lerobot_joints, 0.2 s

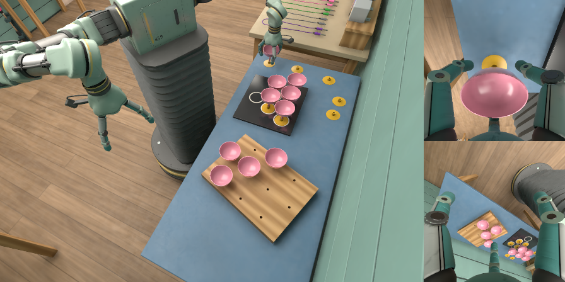R joints 122 58 -102 105 -114 125 58, 438 -329 385, 0 0 -100, -57 82 0, 142, tips 0 -82 147, 71 41 147, -71 41 147. L joints 94 107 -127 124 -133 75 -28, 194 505 52, 0 0 -100, 86 -50 0, 83, tips 0 50 146, 43 -25 146, -42 -25 147. Torso joints 384. Base. Camera 967 -319 952, -48 25 -84, 56 83 -8
{"right_j1.pos": 122.3, "right_j2.pos": 57.7, "right_j3.pos": -101.8, "right_j4.pos": 104.7, "right_j5.pos": -113.7, "right_j6.pos": 125.4, "right_j7.pos": 58.1, "right_grip.pos": 100, "right_thumb_x.pos": 0.0, "right_thumb_y.pos": -81.8, "right_thumb_z.pos": 146.7, "right_index_x.pos": 70.7, "right_index_y.pos": 40.8, "right_index_z.pos": 146.7, "right_middle_x.pos": -70.7, "right_middle_y.pos": 40.8, "right_middle_z.pos": 146.7, "left_j1.pos": 93.7, "left_j2.pos": 107.2, "left_j3.pos": -127.4, "left_j4.pos": 124.4, "left_j5.pos": -132.8, "left_j6.pos": 74.5, "left_j7.pos": -28.0, "left_grip.pos": 58, "left_thumb_x.pos": 0.0, "left_thumb_y.pos": 49.8, "left_thumb_z.pos": 146.4, "left_index_x.pos": 43.1, "left_index_y.pos": -24.6, "left_index_z.pos": 146.5, "left_middle_x.pos": -42.1, "left_middle_y.pos": -25.3, "left_middle_z.pos": 146.8, "t1.pos": 383.8, "forward.pos": 0.0, "left.pos": 0.0, "turn_left.pos": 0.0}

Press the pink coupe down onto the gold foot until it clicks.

{"right_j1.pos": 122.3, "right_j2.pos": 57.7, "right_j3.pos": -101.8, "right_j4.pos": 104.8, "right_j5.pos": -113.7, "right_j6.pos": 125.4, "right_j7.pos": 58.2, "right_grip.pos": 100, "right_thumb_x.pos": 0.0, "right_thumb_y.pos": -81.8, "right_thumb_z.pos": 146.7, "right_index_x.pos": 70.7, "right_index_y.pos": 40.8, "right_index_z.pos": 146.8, "right_middle_x.pos": -70.7, "right_middle_y.pos": 40.8, "right_middle_z.pos": 146.8, "left_j1.pos": 88.1, "left_j2.pos": 102.5, "left_j3.pos": -131.2, "left_j4.pos": 121.0, "left_j5.pos": -132.7, "left_j6.pos": 62.9, "left_j7.pos": -20.3, "left_grip.pos": 59, "left_thumb_x.pos": 0.0, "left_thumb_y.pos": 50.1, "left_thumb_z.pos": 146.4, "left_index_x.pos": 43.9, "left_index_y.pos": -24.7, "left_index_z.pos": 146.5, "left_middle_x.pos": -42.5, "left_middle_y.pos": -25.7, "left_middle_z.pos": 146.8, "t1.pos": 384.1, "forward.pos": -0.1, "left.pos": 0.1, "turn_left.pos": 0.0}
